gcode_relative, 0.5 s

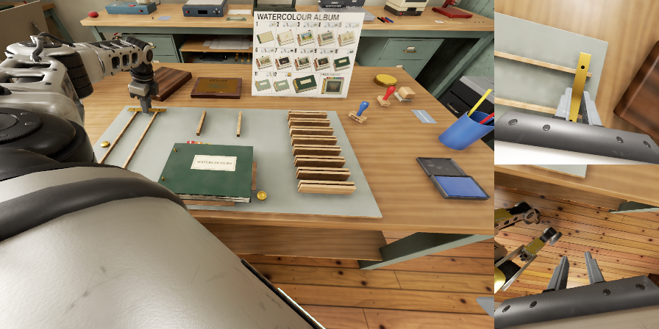R 310 -219 144, 0 0 -100, 86 -51 0, 30. L 329 724 31, -19 25 -95, 81 58 0, 19. Base. Head 38 52. Camera 99 46 436, 49 38 -79, 62 -79 0

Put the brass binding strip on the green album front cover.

T2 G91 G1 X-3.0 Y-8.7 Z31.8 A0.0 B0.1 C2.0 S0.1
